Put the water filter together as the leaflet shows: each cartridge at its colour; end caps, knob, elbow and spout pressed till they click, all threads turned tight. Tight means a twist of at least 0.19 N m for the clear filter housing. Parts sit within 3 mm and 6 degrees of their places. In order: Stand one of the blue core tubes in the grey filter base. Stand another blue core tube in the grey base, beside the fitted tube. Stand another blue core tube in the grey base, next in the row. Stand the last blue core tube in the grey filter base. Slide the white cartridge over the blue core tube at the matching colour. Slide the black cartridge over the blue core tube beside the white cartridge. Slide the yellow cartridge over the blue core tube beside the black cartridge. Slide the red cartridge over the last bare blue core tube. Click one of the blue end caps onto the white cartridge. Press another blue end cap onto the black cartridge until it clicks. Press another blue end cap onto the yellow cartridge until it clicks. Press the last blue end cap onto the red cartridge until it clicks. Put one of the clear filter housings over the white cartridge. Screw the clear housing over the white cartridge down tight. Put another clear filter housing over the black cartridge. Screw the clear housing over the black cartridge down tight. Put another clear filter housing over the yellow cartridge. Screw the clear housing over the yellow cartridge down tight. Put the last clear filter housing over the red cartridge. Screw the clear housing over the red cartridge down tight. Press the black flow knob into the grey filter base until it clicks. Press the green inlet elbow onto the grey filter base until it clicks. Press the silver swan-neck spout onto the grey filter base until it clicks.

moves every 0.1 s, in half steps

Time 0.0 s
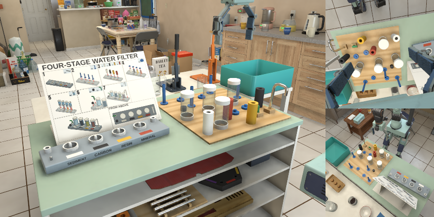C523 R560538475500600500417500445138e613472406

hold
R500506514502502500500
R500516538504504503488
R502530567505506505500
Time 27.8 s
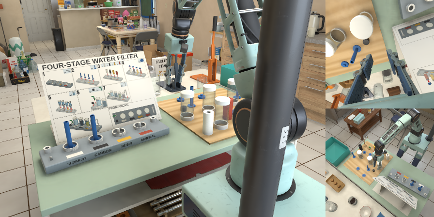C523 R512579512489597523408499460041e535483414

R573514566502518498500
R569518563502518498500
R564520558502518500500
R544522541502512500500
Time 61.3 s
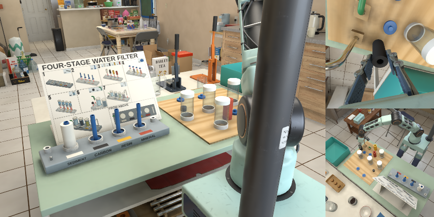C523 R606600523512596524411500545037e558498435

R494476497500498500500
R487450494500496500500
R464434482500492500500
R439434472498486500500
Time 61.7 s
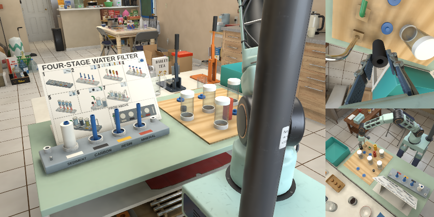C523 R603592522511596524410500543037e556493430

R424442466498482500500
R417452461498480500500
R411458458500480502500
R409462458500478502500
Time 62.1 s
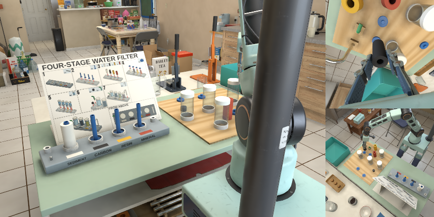C523 R584579513508596526404500528037e550483417

R407466457498478500500
R407472459498478500500
R407474459498478500500
R409476458498478502500
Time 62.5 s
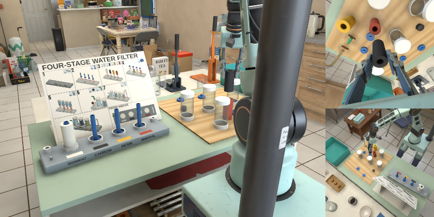C523 R564573504504596527401501512037e546476403

R405476457498478502500
R405478457500478500500
R405480457500478500500
R408482455498478502500
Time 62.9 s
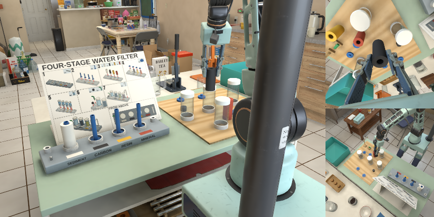C523 R543568494500596527400501494037e546473391

R405484457498478502500
R405484457500476500500
R405484457500478500500
R403484457498478502500
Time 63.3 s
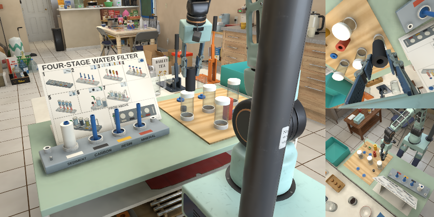C523 R522564484495596527403501477037e546471384

R404488455498476502500
R405490457500476502500
R406490455500478502500
R404490455500478500500
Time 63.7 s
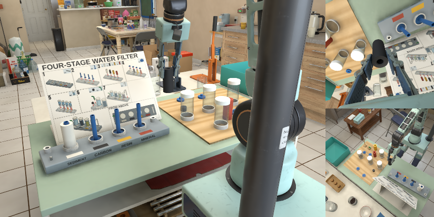C523 R504562476491596525407501463037e545471381

R403492457500476500500
R403494457500476502500
R403494457500478502500
R406496455500478500500
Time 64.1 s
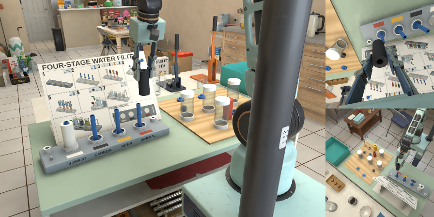C523 R480560465486596523416501446037e542471381

R404498455500476500500
R404502455498476502500
R405504457500478502500
R407506457500478502500
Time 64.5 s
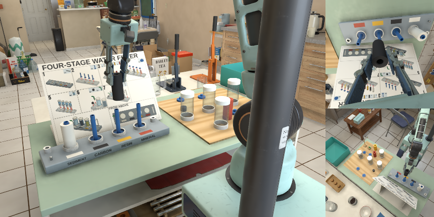C523 R459560455483596520427501432037e535473385

R409512458500478502500
R422520466500482502500
R447526476500488502500
R468526485500492502500
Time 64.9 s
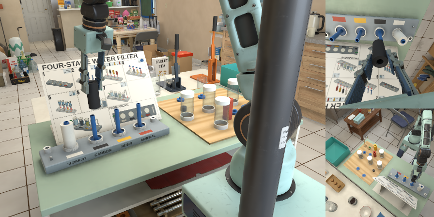C523 R442564447480596517437501422037e527475389

R487516494
hold
hold
hold
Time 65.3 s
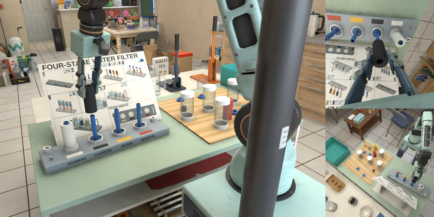C523 R440566446479596517438500421037e526476389

hold
R502510498
R502522498
R500524500
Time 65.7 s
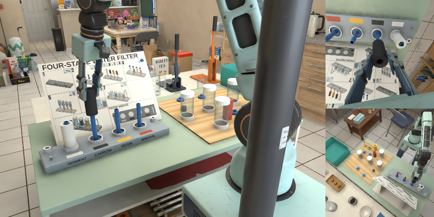C523 R440569446479596517438500421037e526476389

R500522500
R502528500
R500536500
R500546500
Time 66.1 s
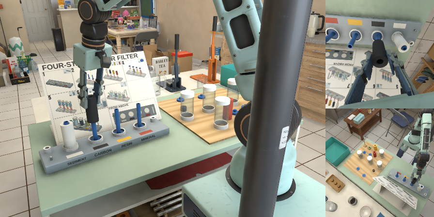C523 R440576446479596517438500421037e524476391

R500554500
R500556500
R500552500
R500544500
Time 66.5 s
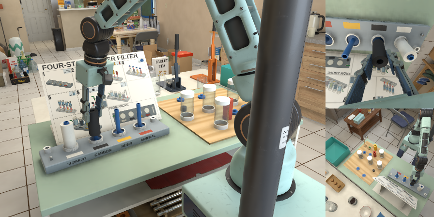C523 R440589446479596517438500421037e521478394

R500532500
R500522498
R500516498
R500508500
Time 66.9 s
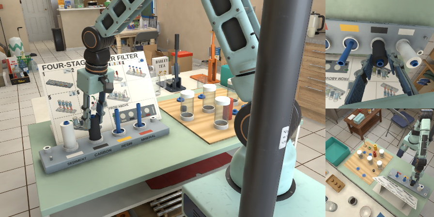C523 R440593446479596517438500421037e519480395

hold
R502502500498500498500
hold
R500502500
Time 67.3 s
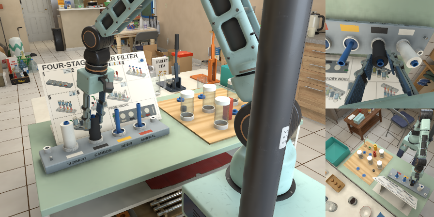C523 R440593446480597516438500421037e519480395

R500502500500500500519
hold
hold
hold
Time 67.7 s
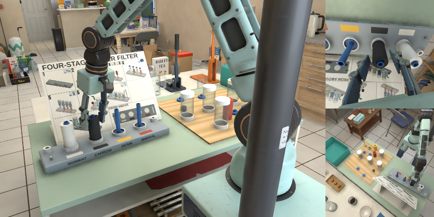C523 R440593446479597516438500421056e519480395

hold
hold
R500476500
R504448501
R529434507500506500500
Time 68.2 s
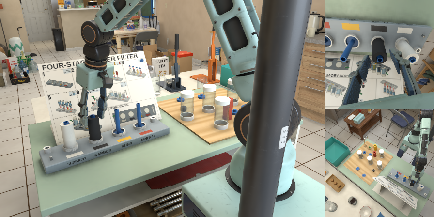C523 R441588446479596516438500421056e521479394

R558434515498514498500
R581450523498520498500
R595468525498522498500
R601480526498524498500
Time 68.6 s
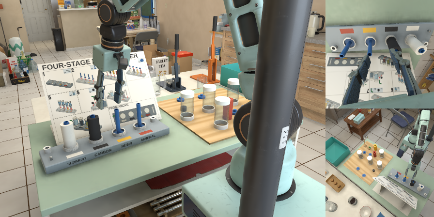C523 R457577451482597518428500430056e532474387

R603484526498524498503
R603488526497524495500
R605492526497524495500
R605494528498526498500
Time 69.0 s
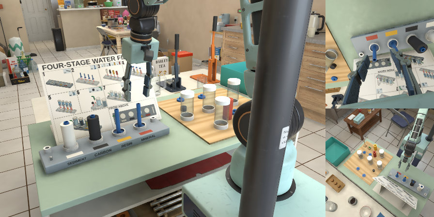C523 R477574455487597519418500443059e541471381

R605496526498526498500
R605498526496526497500
R605500526496524497500
R603502526498524498503
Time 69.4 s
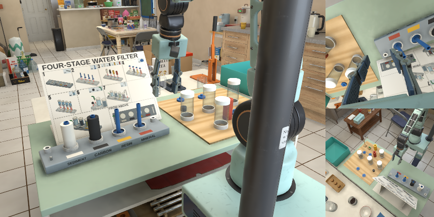C523 R501573461491598519408499460059e547470377

R603502526498524498500
R607504529497526495500
R605504528496526497500
R603506526498524498500
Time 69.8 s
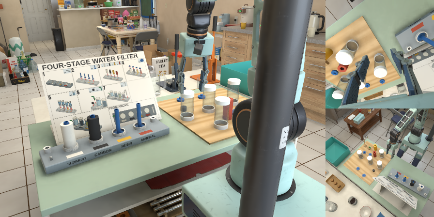C523 R526574468496598518402499480062e549470377

R603508526498524498500
R601510526498524498500
R603512526498526498500
R605514526498526498500
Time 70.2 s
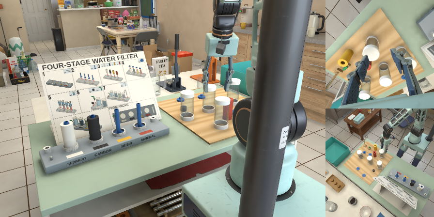C523 R549576474500599517400500499062e550471382

R603516526498524500500
R601520526498524500500
R601524526498524498500
R593530525498522498500
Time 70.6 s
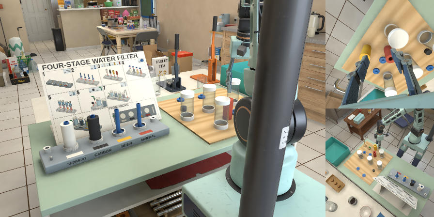C523 R569580479502599515401500515062e550473393

R578534520498518500500e499518559
R557536513500514500500
R531534509500508498500
R514520502
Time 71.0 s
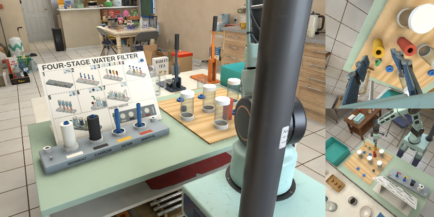C523 R585588482504599513404500528062e550476403

hold
R500500500
hold
R500504500
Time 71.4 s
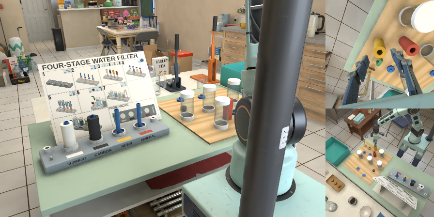C523 R585589483504599513404500528062e550477404

R498516500
R496532501502502500500
R498540502
R500536500
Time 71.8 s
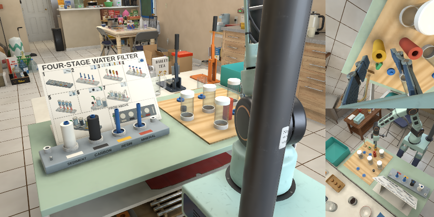C523 R585595483504599514404500529062e550478407

R500530498
R500522500
R500510502
hold
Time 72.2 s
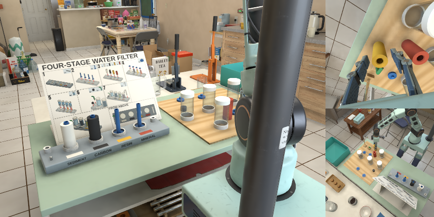C523 R585600483504599514404500529062e550479409

hold
R500500500500500500465
hold
hold
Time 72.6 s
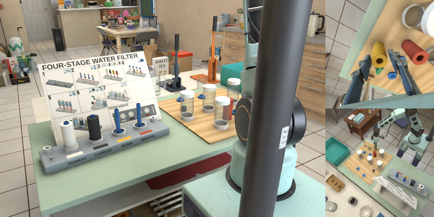C523 R585600483504599514404500529048e550479409

hold
hold
hold
hold
hold
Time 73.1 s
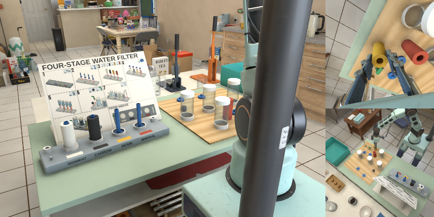C523 R585600483504599514404500529036e550479409

R500474500
R498446500500498500500
R488418496500496500500
R479404495500494500500
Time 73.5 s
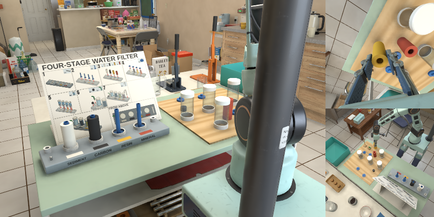C523 R584589483504599514404500527036e550476403

R461400492500490500500
R443408489498486500500
R425424486498480500500
R411436484498476502500
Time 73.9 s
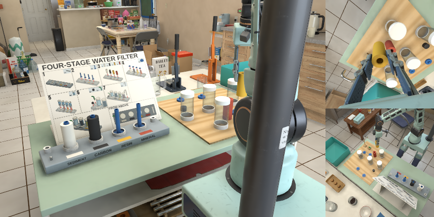C523 R570568480503599514401501515036e550472389

R406450481500474502500
R400460481500474502500
R398470480498472500500
R394476480500470500500
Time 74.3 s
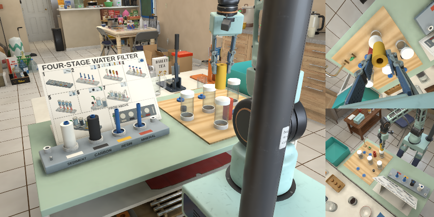C523 R548559476500599514400501494036e550471380

R394484480500472502500
R392488479500472502500
R392492479500470502500
R390496479500470502500
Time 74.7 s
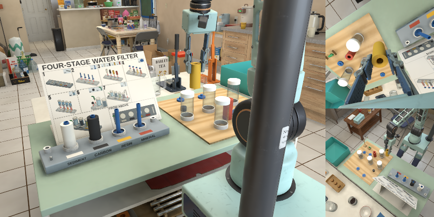C523 R524557471496599514404501472036e549470378

R392500479500470502500
R394504480500472502500
R392506477500472502500
R394508478500472500500
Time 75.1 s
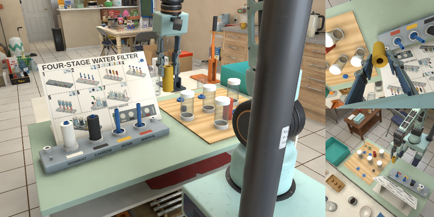C523 R503557467494599513411500454036e545471380

R396510480500470500500
R392514479500470502500
R394516480500472502500
R396518480500472502500
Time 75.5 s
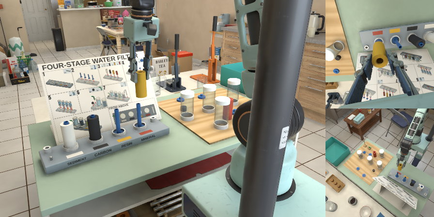C523 R477561461491599511425500434036e538472386

R400520481500472502500
R414522483502476502500
R433522486502482502500
R455518491500488502500
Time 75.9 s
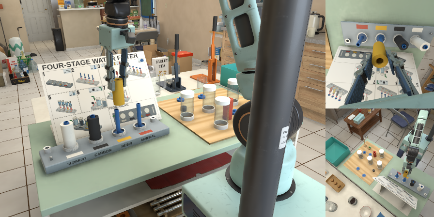C523 R460566458489599509437500422036e529475392

R478510497
hold
hold
hold
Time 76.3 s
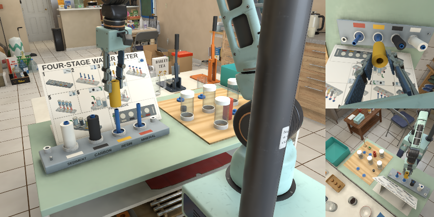C523 R458566458488599509438500422036e528476393

hold
hold
R500512500500498498500
R500522500
R500524500
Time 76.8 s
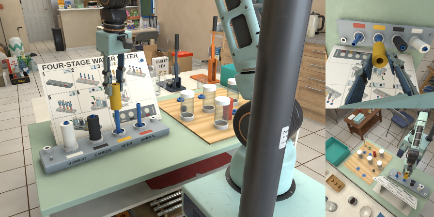C523 R458570458489599509439500421036e527476393

R500520500
R500526500
R500536500
R500546500
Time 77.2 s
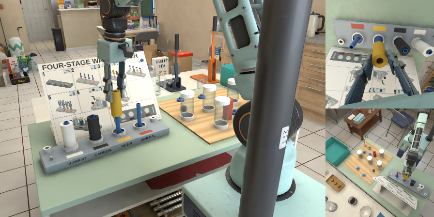C523 R458576458489599509439500421036e526477395

R500554500
R500556500
R500552500
R500544500
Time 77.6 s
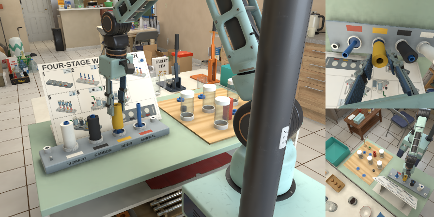C523 R458589458489599509439500421036e523479398

R502534500
R502524500
R500516500
R500508500
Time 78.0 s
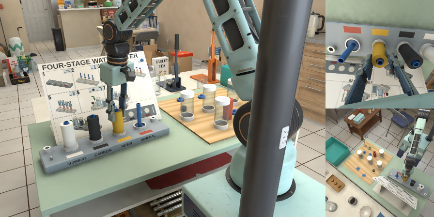C523 R458593458489599509439500421036e521480399

hold
hold
R500504500500500500519
hold
hold
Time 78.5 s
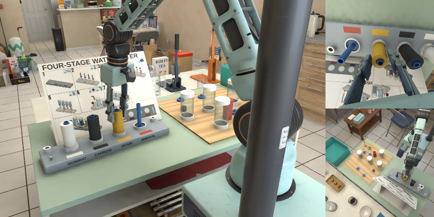C523 R458594458489599509439500421049e521480400

hold
hold
hold
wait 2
R502476500
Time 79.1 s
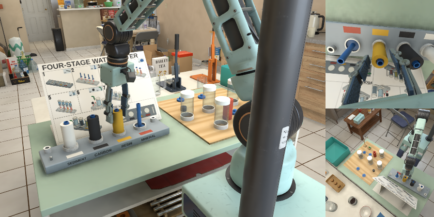C523 R458594458489599509439500421056e521480399

R506450503500502500500
R529434510500508500500
R556432519500514500500
R577448526502516502500
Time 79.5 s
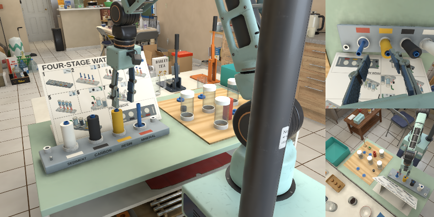C523 R464581460489599510434500425056e528477395

R590464530502520502503
R594480533500522500503
R598488533502522500500
R596496533502522500500
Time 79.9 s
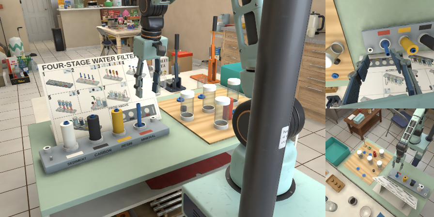C523 R488575468489598514422500438059e537473389

R598500533502524500500
R600504536502524500500
R598506533504522501500
R596508533504522501503
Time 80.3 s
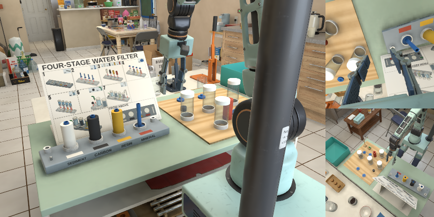C523 R509576475490598517412500452059e542472387

R600510534502524500500
R596514533502522500500
R596516533504522501500
R596516531504522501500
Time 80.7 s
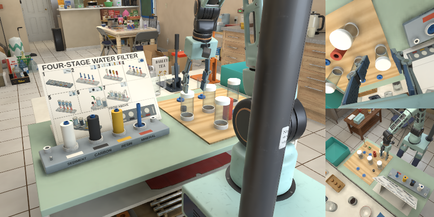C523 R531579483492598521405499468062e545472389

R598518531504522499500
R596522533502522498500
R596522533502522498500
R592524532504522501500
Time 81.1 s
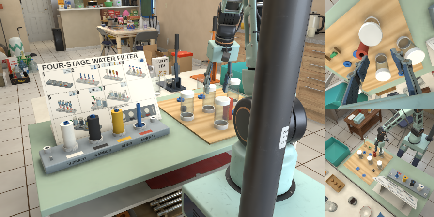C523 R552584490496597523401500484062e547474395

R579524528504518501500
R560522519502514498500
R539520512502510498500
R517510507
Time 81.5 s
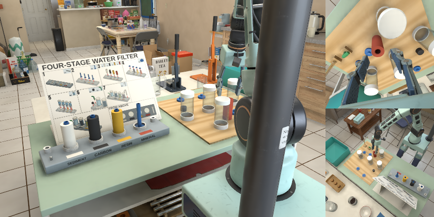C523 R564588494498597525400500494062e548476402

hold
hold
hold
R500518498e491502507
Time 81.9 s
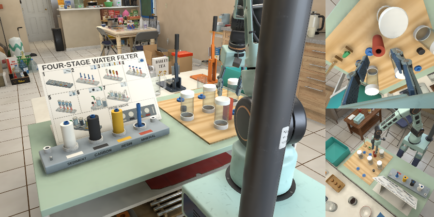C523 R564589494498597525400500494062e548476402

R500536498502500498500
R500542500
R500540500
R500530500
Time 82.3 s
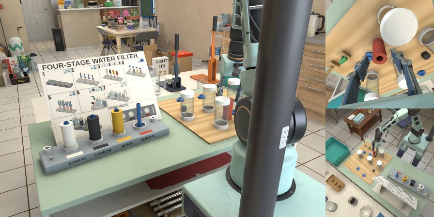C523 R564598494499597526400501494062e547478406

R500522500
R500512498
hold
hold
